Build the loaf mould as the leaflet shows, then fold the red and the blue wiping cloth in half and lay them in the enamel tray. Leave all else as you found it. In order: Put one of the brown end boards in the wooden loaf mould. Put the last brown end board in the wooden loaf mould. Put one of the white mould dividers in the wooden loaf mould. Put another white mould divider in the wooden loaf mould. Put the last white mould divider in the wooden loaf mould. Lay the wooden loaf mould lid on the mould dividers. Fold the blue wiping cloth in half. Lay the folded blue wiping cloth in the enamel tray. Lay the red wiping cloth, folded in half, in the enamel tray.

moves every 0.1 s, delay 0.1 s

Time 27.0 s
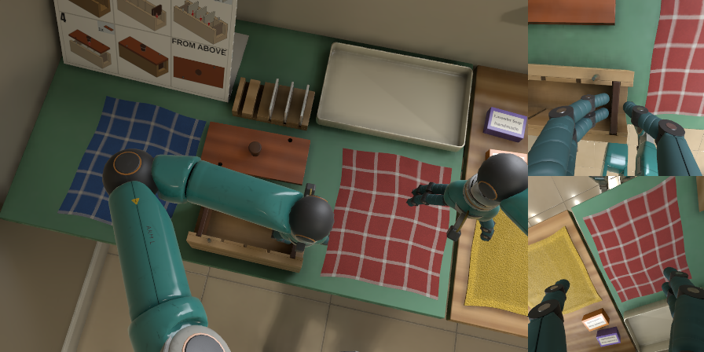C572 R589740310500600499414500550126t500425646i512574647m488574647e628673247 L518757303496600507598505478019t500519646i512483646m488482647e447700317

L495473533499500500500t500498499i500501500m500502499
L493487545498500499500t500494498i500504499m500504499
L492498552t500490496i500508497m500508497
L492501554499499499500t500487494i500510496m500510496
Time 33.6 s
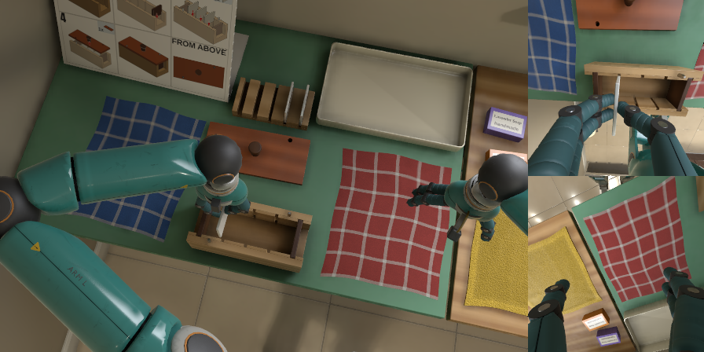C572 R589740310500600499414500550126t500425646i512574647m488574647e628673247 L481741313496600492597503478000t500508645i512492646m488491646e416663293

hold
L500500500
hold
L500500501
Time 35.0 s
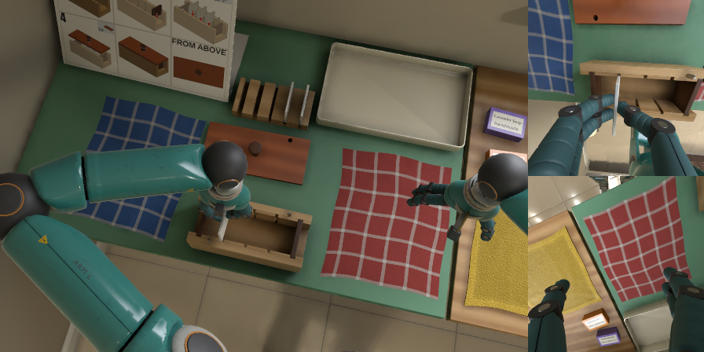C572 R589740310500600499414500550126t500425646i512574647m488574647e628673247 L482745312493599492597505478000t500508645i512492646m488491646e417668295

L500505501
L500504502
L501503501501500500500
L500503500502500499500
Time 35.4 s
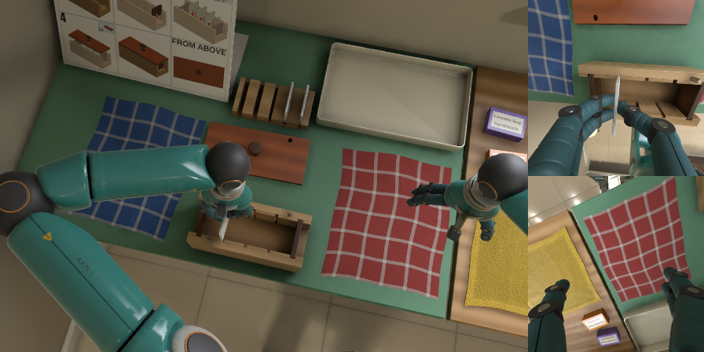C572 R589740310500600499414500550126t500425646i512574647m488574647e628673247 L482747313492599492597506478000t500508645i512492646m488491646e418670297

L500504498503500499500
L499504498504500499500
L500505498504500499500
L500505498504500499500
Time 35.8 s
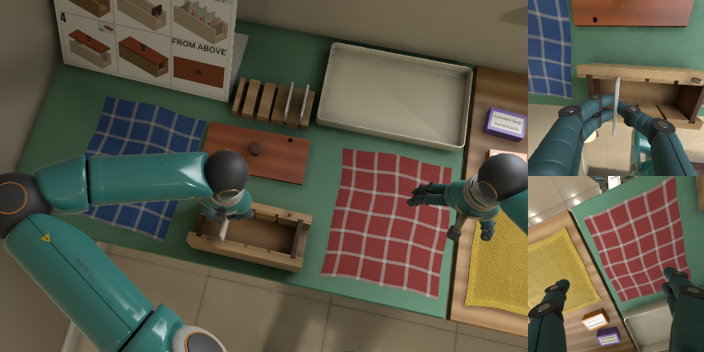C572 R589740310500600499414500550126t500425646i512574647m488574647e628673247 L482749312493600497597506478000t500508645i512492646m488491646e417669296

L500505498
L499503499
hold
hold
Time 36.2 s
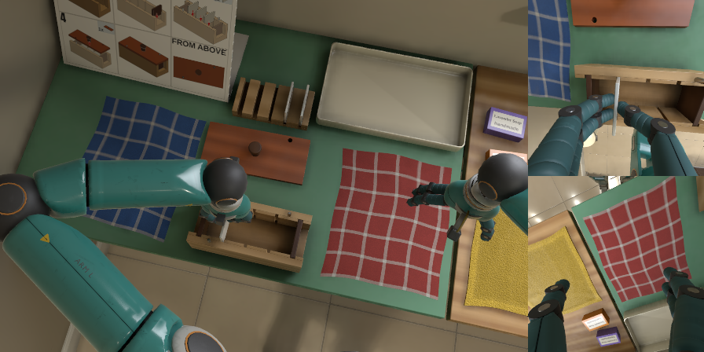C572 R589740310500600499414500550126t500425646i512574647m488574647e628673247 L482751312494600499597506478000t500508645i512492646m488491646e417669295

hold
L500511500
L500521500
L500524500
L500521500
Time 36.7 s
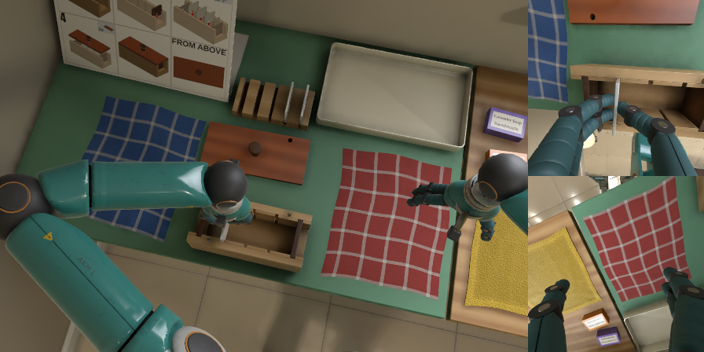C572 R589740310500600499414500550126t500425646i512574647m488574647e628673247 L482754312494600499597506478000t500508645i512492646m488491646e417672296

L500512500
L500504500
hold
hold
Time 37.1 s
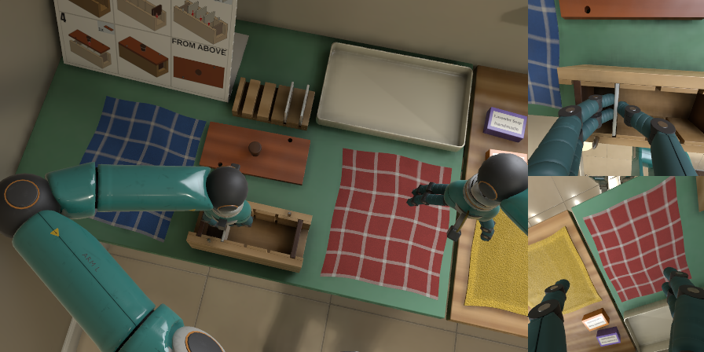C572 R589740310500600499414500550126t500425646i512574647m488574647e628673247 L482761312494600499597506478000t500508645i512492646m488491646e417676298

Lt500489495i500509497m500509496
Lt500496499i500503499m500503499
Lt500501500i500499500m500499500
Lt500502500i500498500m500498500
Lt500503500i500497500m500497500
Lt500504500i500496500m500496500
Lt500505500i500496500m500496500
